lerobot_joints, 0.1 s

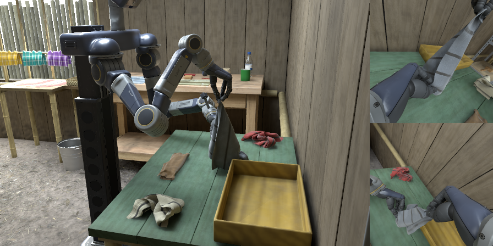R joints 30 64 -40 105 54 -103 17, 499 -120 303, 1 7 -100, 88 47 4, 0, tips 13 38 125, 18 52 126, 4 51 125, -13 46 122, -28 49 109. L joints 4 11 -21 95 48 -58 18, 468 -64 101, -16 -80 -57, -98 20 0, 0, tips 15 -40 125, 21 -51 126, 3 -47 126, -12 -47 121, -28 -49 110. Torso joints 570. Base. Camera 684 -1299 580, -26 92 -30, 96 26 -2
{"right_j1.pos": 29.8, "right_j2.pos": 64.4, "right_j3.pos": -39.6, "right_j4.pos": 104.6, "right_j5.pos": 54.4, "right_j6.pos": -103.4, "right_j7.pos": 17.2, "right_grip.pos": 0, "right_thumb_x.pos": 13.5, "right_thumb_y.pos": 38.3, "right_thumb_z.pos": 125.3, "right_index_x.pos": 18.1, "right_index_y.pos": 51.9, "right_index_z.pos": 125.9, "right_middle_x.pos": 4.0, "right_middle_y.pos": 50.6, "right_middle_z.pos": 125.3, "right_ring_x.pos": -12.7, "right_ring_y.pos": 46.4, "right_ring_z.pos": 122.0, "right_little_x.pos": -27.8, "right_little_y.pos": 49.2, "right_little_z.pos": 109.0, "left_j1.pos": 4.3, "left_j2.pos": 11.0, "left_j3.pos": -20.9, "left_j4.pos": 94.5, "left_j5.pos": 48.2, "left_j6.pos": -58.2, "left_j7.pos": 17.8, "left_grip.pos": 0, "left_thumb_x.pos": 14.7, "left_thumb_y.pos": -40.1, "left_thumb_z.pos": 125.1, "left_index_x.pos": 21.4, "left_index_y.pos": -50.5, "left_index_z.pos": 125.7, "left_middle_x.pos": 3.0, "left_middle_y.pos": -47.4, "left_middle_z.pos": 125.6, "left_ring_x.pos": -12.0, "left_ring_y.pos": -46.9, "left_ring_z.pos": 121.2, "left_little_x.pos": -28.0, "left_little_y.pos": -49.0, "left_little_z.pos": 109.6, "t1.pos": 569.9, "forward.pos": 0.0, "left.pos": 0.0, "turn_left.pos": 0.0}

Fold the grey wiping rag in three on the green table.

{"right_j1.pos": 29.9, "right_j2.pos": 64.3, "right_j3.pos": -39.7, "right_j4.pos": 104.6, "right_j5.pos": 54.3, "right_j6.pos": -103.3, "right_j7.pos": 17.1, "right_grip.pos": 0, "right_thumb_x.pos": 17.5, "right_thumb_y.pos": 66.3, "right_thumb_z.pos": 113.7, "right_index_x.pos": 19.6, "right_index_y.pos": 35.1, "right_index_z.pos": 119.5, "right_middle_x.pos": 4.6, "right_middle_y.pos": 43.8, "right_middle_z.pos": 121.8, "right_ring_x.pos": -12.7, "right_ring_y.pos": 46.4, "right_ring_z.pos": 122.1, "right_little_x.pos": -27.8, "right_little_y.pos": 49.2, "right_little_z.pos": 109.0, "left_j1.pos": 6.8, "left_j2.pos": 11.3, "left_j3.pos": -19.2, "left_j4.pos": 96.3, "left_j5.pos": 49.9, "left_j6.pos": -62.6, "left_j7.pos": 16.3, "left_grip.pos": 0, "left_thumb_x.pos": 18.1, "left_thumb_y.pos": -68.4, "left_thumb_z.pos": 112.4, "left_index_x.pos": 19.1, "left_index_y.pos": -32.7, "left_index_z.pos": 117.7, "left_middle_x.pos": 4.6, "left_middle_y.pos": -39.7, "left_middle_z.pos": 121.4, "left_ring_x.pos": -12.0, "left_ring_y.pos": -46.9, "left_ring_z.pos": 121.2, "left_little_x.pos": -27.8, "left_little_y.pos": -49.7, "left_little_z.pos": 109.5, "t1.pos": 569.9, "forward.pos": -0.1, "left.pos": -0.2, "turn_left.pos": 0.0}
